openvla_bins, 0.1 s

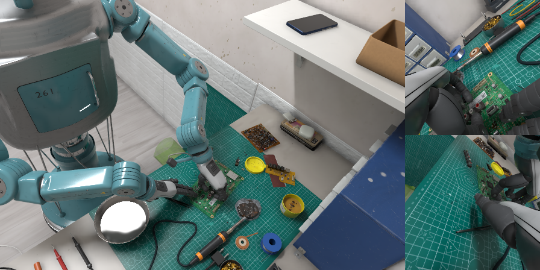R -127 214 844, -17 69 70, 91 -16 38, 31, tips 55 104 74, 27 145 95, 4 155 100. L 28 189 871, -7 68 73, -79 -48 37, 12, tips 17 -27 107, 18 -66 108, 6 -43 75. Camera 1500, 9 -67 -74

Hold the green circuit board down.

128 128 128 128 128 128 44 128 128 128 128 128 128 128 128 128 128 129 130 128 128 128 34 128 128 128 128 128 128 128 128 128
